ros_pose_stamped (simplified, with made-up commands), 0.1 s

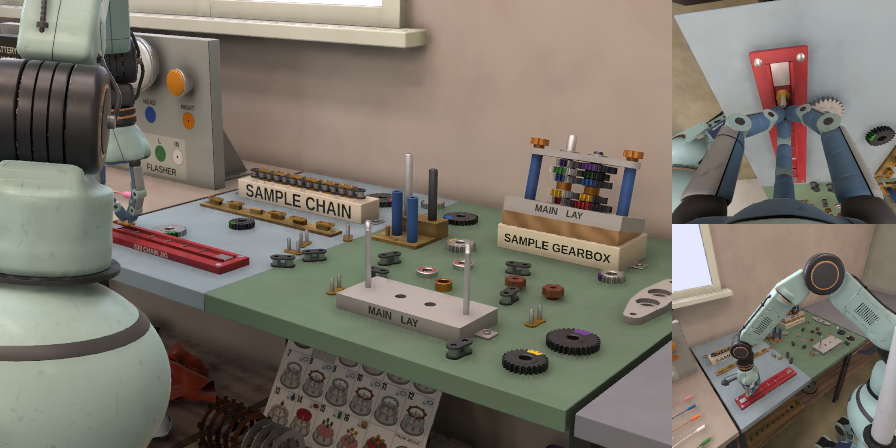R 349 374 48, 1 -4 -100, 80 -59 3, 1, tips 0 -7 146, 8 5 146, -8 5 146. Base. Camera -628 -909 480, 73 62 -28, 64 -77 -1
pose: {position: {x: 0.3491, y: 0.3736, z: 0.0478}, orientation: {x: 0.892, y: 0.451, z: -0.003, w: 0.021}}
gripper: {position: 0.0011}
thumb: {thumb_x: 0.0000, thumb_y: -0.0072, thumb_z: 0.1460}
index: {index_x: 0.0080, index_y: 0.0047, index_z: 0.1461}
middle: {middle_x: -0.0080, middle_y: 0.0046, middle_z: 0.1462}
base: {forward: 0.0000, left: 0.0000, turn_left: 0.000}

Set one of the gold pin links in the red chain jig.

pose: {position: {x: 0.3491, y: 0.3736, z: 0.0408}, orientation: {x: 0.894, y: 0.447, z: -0.003, w: 0.021}}
gripper: {position: 0.0000}
thumb: {thumb_x: 0.0000, thumb_y: -0.0007, thumb_z: 0.1426}
index: {index_x: -0.0052, index_y: -0.0019, index_z: 0.1382}
middle: {middle_x: 0.0061, middle_y: -0.0008, middle_z: 0.1379}
base: {forward: -0.0002, left: 0.0001, turn_left: 0.000}
